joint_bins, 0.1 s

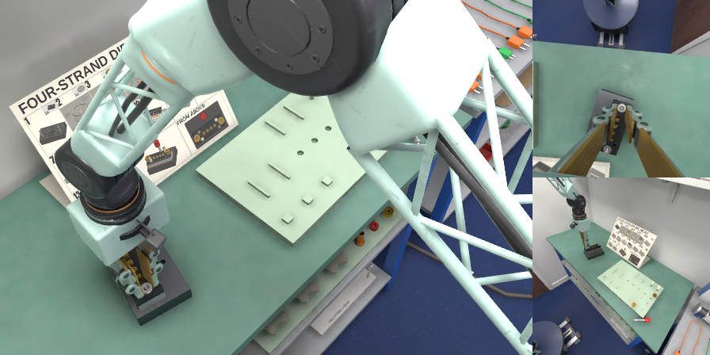R joints -12 44 103 0 33 15, 792 165 104, 0 0 -100, 5 100 0, 20. Torso joints 148. Camera 294 377 1041, 42 -44 -79, -72 -69 0

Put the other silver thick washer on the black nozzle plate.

128 129 128 128 127 128 0 128
